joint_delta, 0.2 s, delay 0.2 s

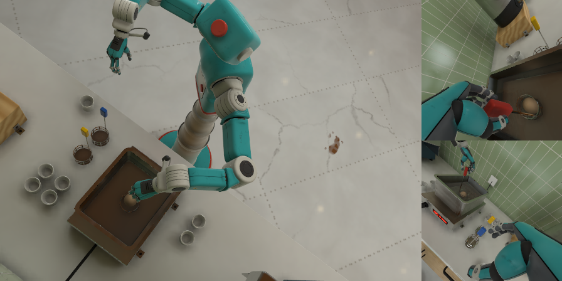R joints 101 36 -71 95 -76 73 -159, 346 -14 318, -23 20 -95, 68 73 0, 50, tips 10 1 82, 16 61 83, 5 61 83, -6 27 43, -14 26 39. L joints 119 90 -96 95 88 -70 5, 336 370 269, 3 0 -100, -100 0 -3, 24, tips 9 -13 82, 13 -47 83, 3 -47 83, -8 -41 81, -19 -41 73. Torso joints 439. Camera 414 584 1295, -28 -31 -91, -96 18 23

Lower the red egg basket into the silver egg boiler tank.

R500501500501500500500501t500500500i500500500m500500500r500500500l500500500 L550461565467509386504521t500510500i501489499m500488500r500483500l500483499
